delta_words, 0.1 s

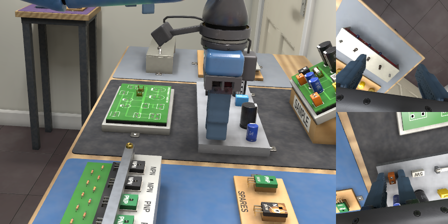R 83 266 600, 0 100 0, 5 0 100, 24. L -63 169 1089, 0 100 0, -46 0 89, 94. Base. Camera 298, 2 38 93, 100 -4 0

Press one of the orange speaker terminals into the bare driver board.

R down 3 tipaway 0 L right 0 B500500500
